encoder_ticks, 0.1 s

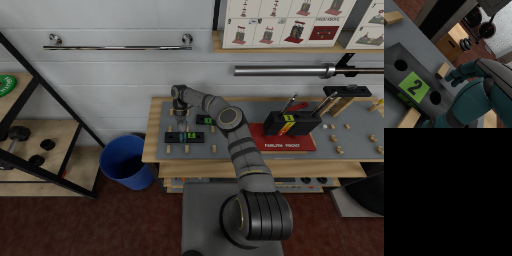R joints 0 90 62 48 -46 97 -139, 450 200 45, 1 0 -100, -100 0 -1, 68, tips 13 -1 104, 18 80 106, 4 80 105. Torso joints 589. Base. Head 0 57. Camera 11 158 787, 54 0 -84, 0 -100 0
2048,3077,2754,2591,1525,3149,469,68,13,-1,104,18,80,106,4,80,105,589,0,0,2048,2049,2699

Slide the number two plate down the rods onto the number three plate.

2038,3107,2756,2564,1505,3140,457,68,13,-1,104,18,80,106,4,80,105,589,0,0,2048,2048,2699
